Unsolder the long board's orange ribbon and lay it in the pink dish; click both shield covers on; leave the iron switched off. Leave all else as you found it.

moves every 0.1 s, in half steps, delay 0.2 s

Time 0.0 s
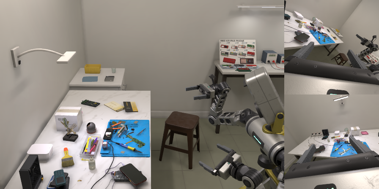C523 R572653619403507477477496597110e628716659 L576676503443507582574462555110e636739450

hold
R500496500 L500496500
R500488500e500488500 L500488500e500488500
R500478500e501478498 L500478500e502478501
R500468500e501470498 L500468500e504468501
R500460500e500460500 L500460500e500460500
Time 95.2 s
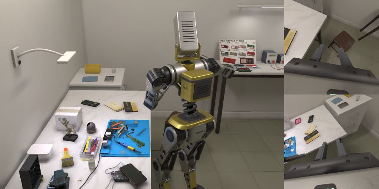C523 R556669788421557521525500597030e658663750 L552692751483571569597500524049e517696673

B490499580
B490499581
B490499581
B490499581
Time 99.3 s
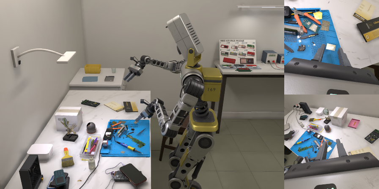C523 R473669714434557452441500581030e570663770 L493734687436571530542500591042e542702600

L495518502
L499510502
hold
hold
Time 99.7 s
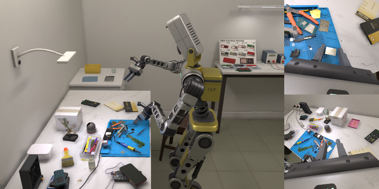C523 R473669714434557452441500581030e570663770 L489739688436571530543500590042e541702601

hold
L500500500500500500497
hold
L502500501500500500497
hold
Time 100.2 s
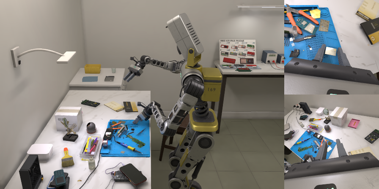C523 R473669714434557452441500581030e570663770 L489739688436571530543500590040e541702601

L500500500500500500497
hold
L500500500500500500497
hold
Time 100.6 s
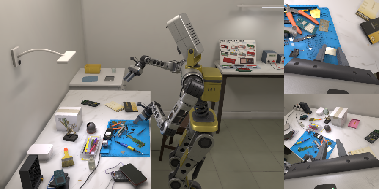C523 R473669714434557452441500581030e570663770 L490739688436571530543500590034e541702601

L500498500
L500486500
L500472500
L500466500
L498468499
L498480499
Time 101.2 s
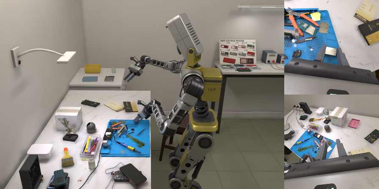C523 R473669714434557452441500581030e570663770 L490734688436571530543500590034e541702601

L500494500
hold
hold
L502498490500494500500
L500492477500488500500
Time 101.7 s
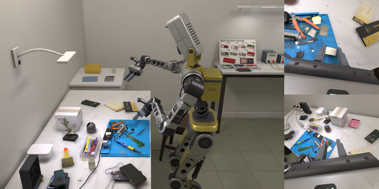C523 R473669714434557452441500581030e570663770 L490731688436571530543500590034e540701601

L499488457500478500500
L501484442500470500500
L502482434500466500500
L503484430500464500500e526512488
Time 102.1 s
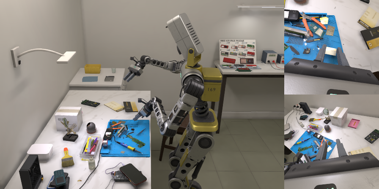C523 R473669714434557452441500581030e570663770 L490729681433571522531500595034e541702600

L504488429498462499500e528512489
L504490429498462499500
L504494429500462500500
L504500429500462500500
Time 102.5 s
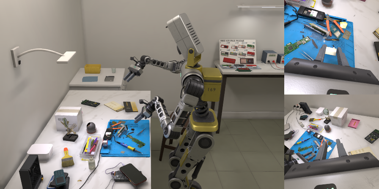C523 R473669714434557452441500581030e570663770 L491726664430571501501500600034e548705596

L506504429499462502500
L506508429497462501500
L506512429498464499500
L506516429500464500500
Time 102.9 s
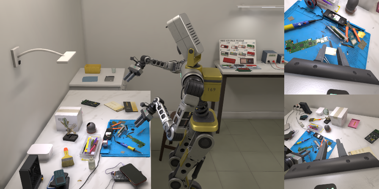C523 R473669714434557452441500581030e570663770 L492726648432571480472500596034e552707593

L507520430500462500500e542510497
L509524431500462500500e546510503
L510526435500464500500e532506495
L506524438500468500500
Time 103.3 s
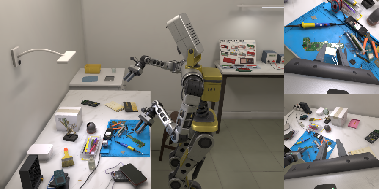C523 R473669714434557452441500581030e570663770 L494731632441571462446500584034e559708591

L505518453498476499500
L505512470498484499500
L501506485500492500500
hold
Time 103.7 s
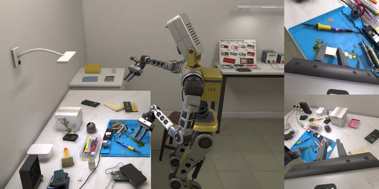C523 R473669714434557452441500581030e570663770 L495735622449571452432500573034e562709589

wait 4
L499500502
hold
L499500502
hold
hold
